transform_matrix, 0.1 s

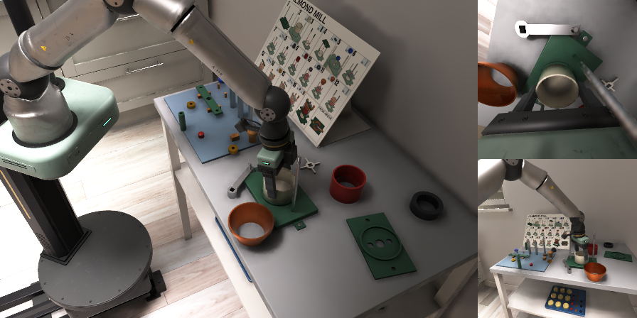R 667 67 59, 14 -2 -99, 11 99 0, 79. Camera 821 -591 806, -26 66 -71, 93 36 -1
matrix: -0.985 0.106 0.138 0.667 0.105 0.994 -0.017 0.067 -0.139 -0.003 -0.990 0.059; gripper: 0.079

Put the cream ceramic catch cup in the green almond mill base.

matrix: -0.984 0.097 0.147 0.666 0.097 0.995 -0.013 0.067 -0.147 0.002 -0.989 0.059; gripper: 0.094
